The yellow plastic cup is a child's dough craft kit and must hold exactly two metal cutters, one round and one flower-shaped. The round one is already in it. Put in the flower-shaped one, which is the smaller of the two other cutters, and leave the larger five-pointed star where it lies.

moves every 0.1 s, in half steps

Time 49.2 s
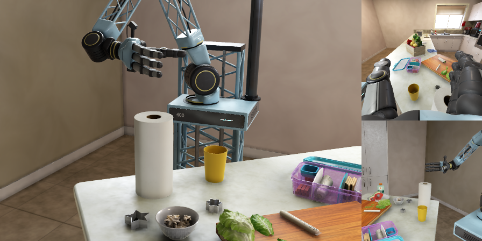C518 R490562601592507460460504408152t500408676i530590678m500590678r470590678e479487703

hold
Ri500503499r500503499
Ri500513494r500513494
Ri500520490r500520490
Ri500528483r500528483
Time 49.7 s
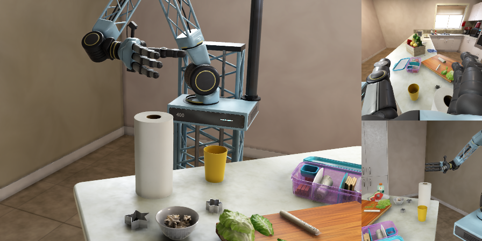C518 R490562601592507460460504408152t500408676i530606671m500590678r470606671e479487703

Ri500522485r500522485
Ri500512491r500512491
Ri500506495r500506495
Ri500503497r500503497
hold
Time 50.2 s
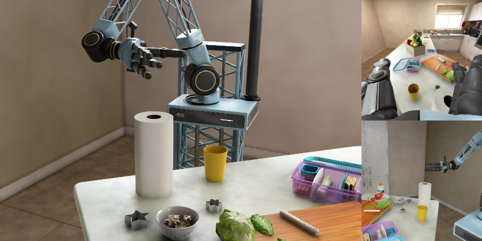C518 R490562601592507460460504408152t500407676i530622659m500590678r470622659e479487703

R502500486502504500500t500504500i500502498m500497500r500502498
R506502463504508502500t500507500m500493500
R511504440508514503500t500510500m500490500
R515506422513522505500t500510500m500490500
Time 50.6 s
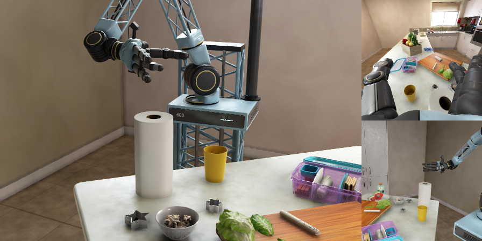C518 R491563591588510454453508412142t500416676i530622660m500581679r470622660e480487702

R518506415515528506500t500510499m500490499
R520508415517532508500t500508499m500490499
R521510421519534508500t500507500m500489500
R521512427519534508500t500506500m500489500
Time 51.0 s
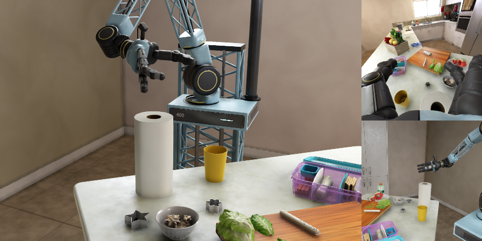C518 R495565573576521438435516426119t500425676i530622660m500568678r470622660e487485700

R524514431517534508500t500507500m500489500
R526516434517534508500t500507500m500489500
R527520440517534508500t500508500m500489500
R528522444517534508500t500508500m500489500
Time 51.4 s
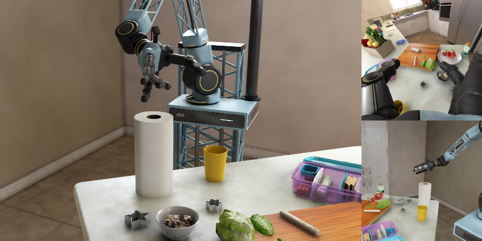C518 R501570559558534426419521446098t500433676i530622660m500555678r470622660e496482699

R528524448517534508500t500509500m500495500
R530528450519534508500t500509499m500495500
R535532456519534508500t500509499m500496500
R535536460517534508500t500509500
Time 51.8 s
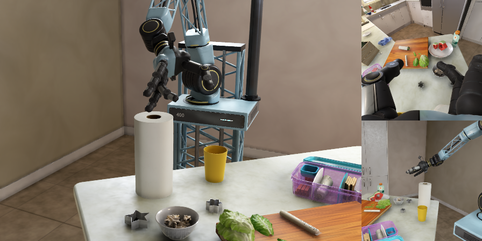C518 R507576548538547420407523470082t500443676i530622660m500548678r470622660e503481698

R534540464517534508500t500503500m500499500
R534542468519532508500t500507500i500501499m500486498r500501499
R537546471519532508500t500501500i500503497m500499500r500503497
R538550477519532508500t500504500
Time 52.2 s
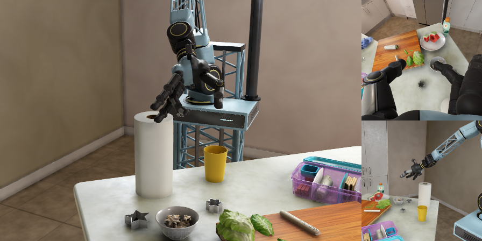C518 R514587541516559421402520495071t500448676i530621660m500542677r470621660e505482693

R536554484519532508500t500503500i500505496r500505496
R535556488517532508500m500503500
R534560494519532508500i500503497r500503497
R534564498519532508500m500501500
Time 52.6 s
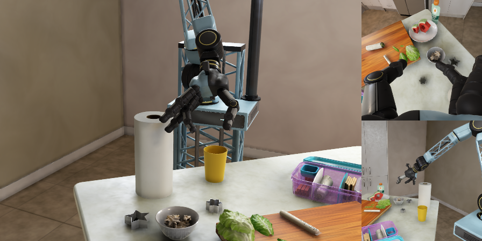C518 R521599539495570429403514521073t500450676i530625657m500547678r470625657e503485683

R531568502519532508500
R529572505517532508500
R527576509517532506500
R526584513519530506500
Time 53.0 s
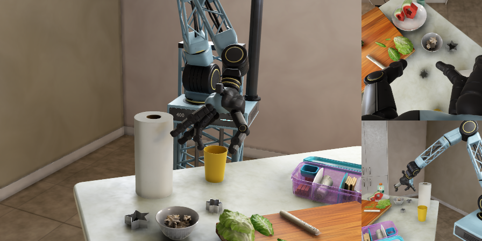C518 R527616540476578442411506545073t500450676i530625657m500547678r470625657e504491666

R522586515517528508500
R518586520515526506500
R513578521511520505500
R506566517508512503500e519528453
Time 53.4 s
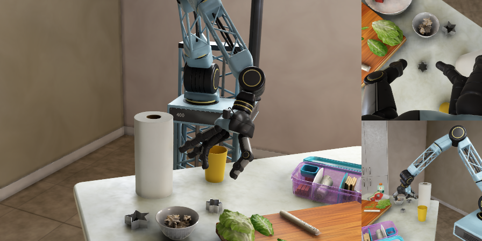C518 R530634545464582455420497559073t500450676i530625657m500547678r470625657e507500649

R502552516504506502500e515520470
R501538512
R499522508
R498508502
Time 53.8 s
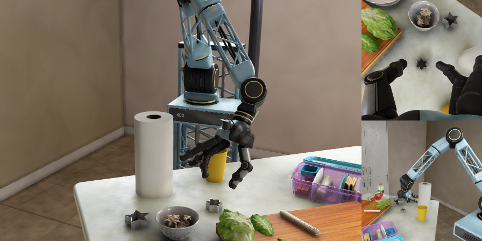C518 R530641547463582457421496561073t500450676i530625657m500547678r470625657e509503645

R500502502
hold
hold
R498514498t500504500m500496500
R494536497t500507500m500493500
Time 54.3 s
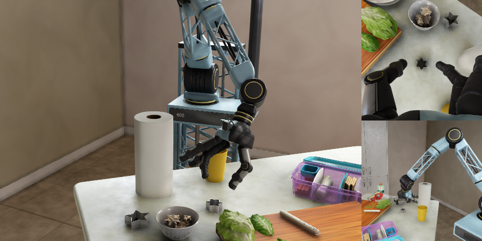C518 R530642547463582457421496561072t500451676i530625657m500546678r470625657e509504644

R491556495t500510500m500495500
R491566495t500505500m500495500
R492562497t500505500m500495500
R494552499t500501500m500498500
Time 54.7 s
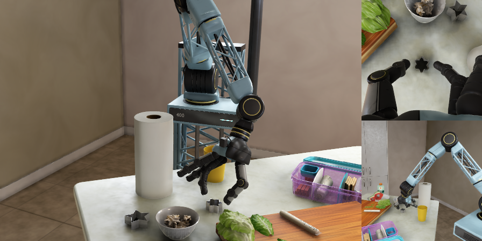C518 R529654546463582457421496561059t500458676i530625657m500541678r470625657e509511636

R496540500t500509499i500496503m500487498r500496503
R498526500t500502500i500500501m500499500r500500501
R500514500t500506499i500499501m500491499r500499501
R500506500t500498500i500502498m500504501r500502498
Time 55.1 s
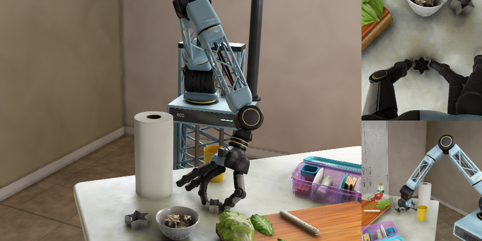C518 R528662546463582457421496561047t500463675i530623658m500534677r470623658e509515632

hold
Rt500497501
Rt500498501m500500501
R500500500t500502501m500495500
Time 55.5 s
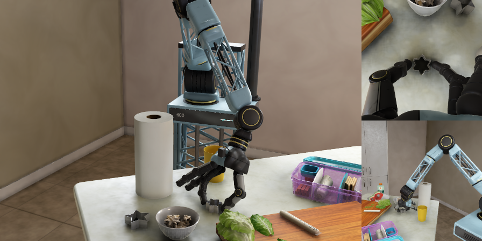C518 R528662546463582457421496561049t500463675i530624657m500536678r470624657e509515632

R500496500t500504501
R500494498t500505500m500494499
Rt500505500m500495500
Rt500506500m500495500
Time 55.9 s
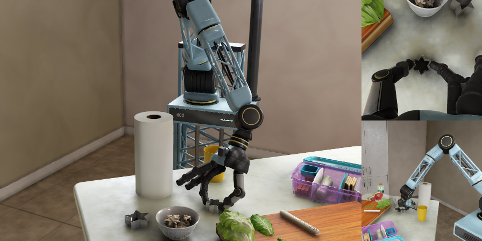C518 R528661545463582457421496561038t500468676i530624657m500529678r470624657e509514632

R502500500t500505500m500495500
Rt500505500m500495500
R500500500t500501499m500498499
Rt500504499i500498502m500493498r500498502
R498500500500502500500t500507498i500495505m500489497r500495505
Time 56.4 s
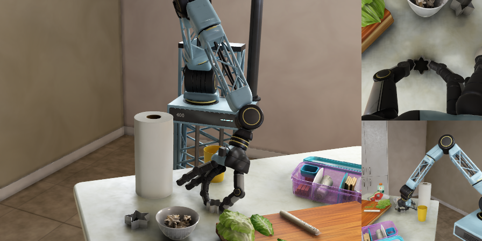C518 R528661545463582457421496561033t500470676i530624657m500527678r470624657e509514632

Ri500493506m500489497r500493506
Rt500508498i500492506m500489497r500492506
Ri500492506m500489497r500492506
R502488502t500508498i500492506m500488497r500492506
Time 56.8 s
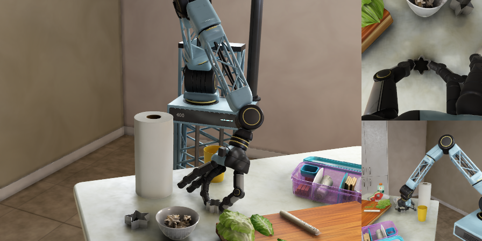C518 R528661545462582457421496562032t500471676i530616664m500526678r470616664e509514632

R506472503i500492505r500492505
R509452511i500492505m500488496r500492505
R511438521i500492505r500492505
R512426535i500492505r500492505
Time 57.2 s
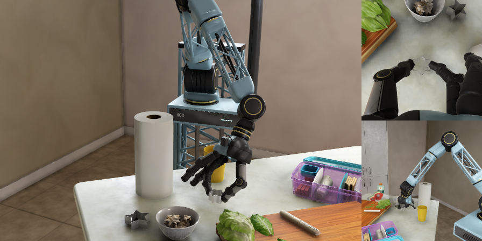C518 R530652548462582457421496561031t500471676i530606670m500526678r470606670e510508638

R512420547i500492505r500492505
R513420559500498500500i500492504r500492504
R510426567500496500500
R509434575500494500500
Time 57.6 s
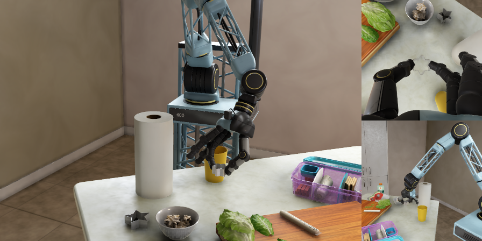C518 R533635560463582456420497560031t500471676i530597676m500526678r470597676e512495656

R508442580500492498500
R504452582498490498500
R502462582498488498500
R500474585500488498500
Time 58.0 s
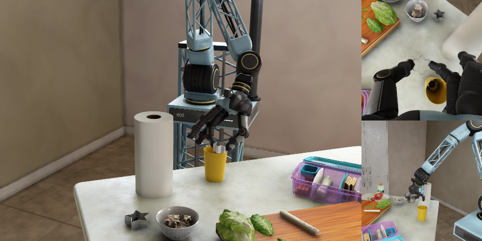C518 R534624577468581451416499554031t500471676i530596676m500526678r470596676e517484680

R496488587500488498500
R494502583498490498500
R492516571498492498500
R490524554500494500500
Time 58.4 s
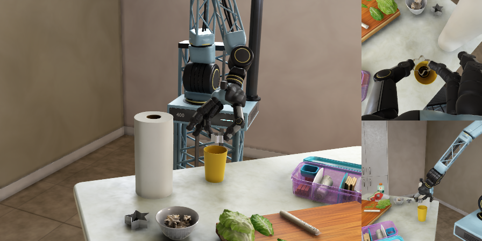C518 R533624595473580447412501547031t500471676i530596676m500526678r470596676e523479700

R490528535502496500500
R493524523
R495514511
R498504504500500500500
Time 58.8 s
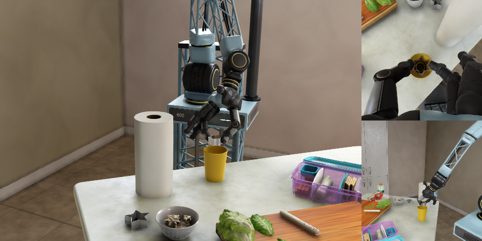C518 R532628601474581447411501545031t500471676i530596676m500526678r470596676e524479700

hold
hold
R500510498
R500520496
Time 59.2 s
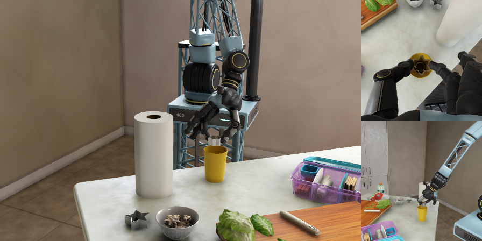C518 R532629601474581447411501545031t500471676i530596676m500526678r470596676e523479699

R500524496
R502522498
R502516500
R500512498
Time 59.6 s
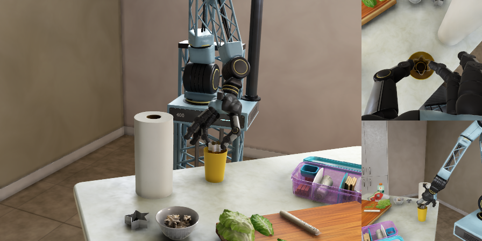C518 R532634600474581447411501545031t500471676i530596676m500526678r470596676e521480692

hold
R500502500
hold
hold
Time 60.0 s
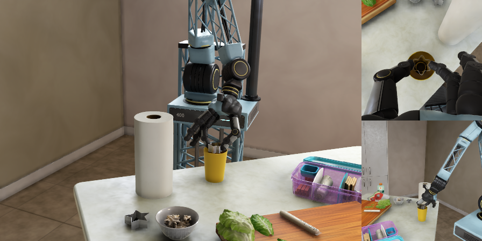C518 R532635600474581447411501545031t500471676i530596676m500526678r470596676e520481691

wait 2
R500498500t500504499m500494499
Rt500499500m500499500
R500498500m500501500
R500496500t500499500
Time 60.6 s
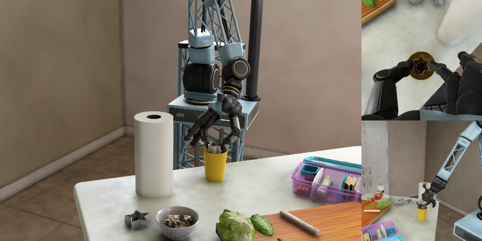C518 R532635600474581447411501545034t500470676i530596676m500527678r470596676e520481691

R500490502t500499500m500501500
R498480504t500499500
R501466506t500495500i500502499m500505500r500502499
R503454510t500492500i500515492m500508500r500515492
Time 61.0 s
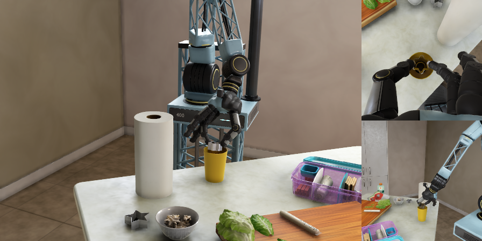C518 R532631601474581447411501545036t500469676i530596676m500528678r470596676e523479698

R508444517t500490500i500519489m500511500r500519489
R511440523t500489500i500519488m500512500r500519488
R513446527t500490500i500515489m500510500r500515489
R513456527i500510492r500510492
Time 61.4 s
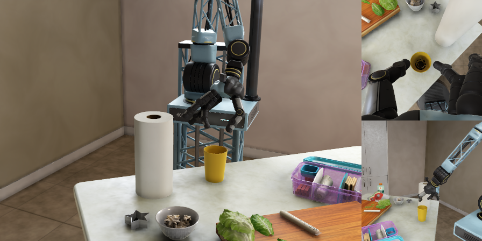C518 R534618605474580446411501545061t500457676i530618663m500542678r470617663e531478719

R511468523i500507494r500507494
R508476519
R505488511
R502496504
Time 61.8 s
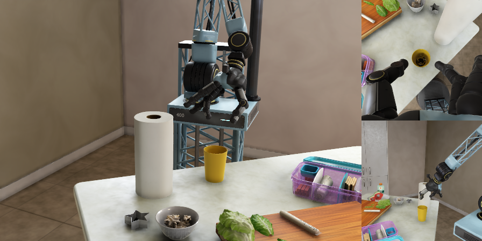C518 R536612609474580446411501545068t500453676i530624657m500544678r470624657e535478730

hold
hold
hold
hold
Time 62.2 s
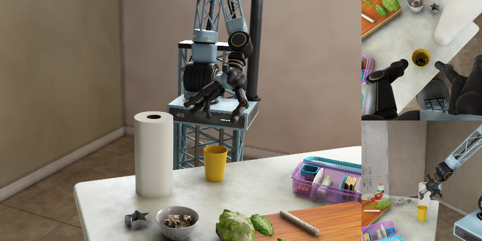C518 R536612609474580447411500545068t500453676i530624657m500544678r470624657e535478729

hold
hold
hold
hold
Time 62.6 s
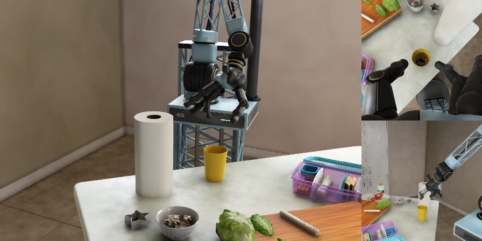C518 R536612609474580447411500545068t500453676i530624657m500544678r470624657e535478729

hold
hold
hold
hold
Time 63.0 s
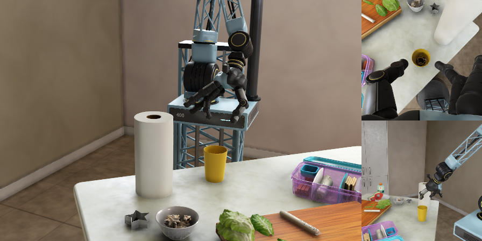C518 R536612609474580447411500545068t500453676i530624657m500544678r470624657e535478729

done
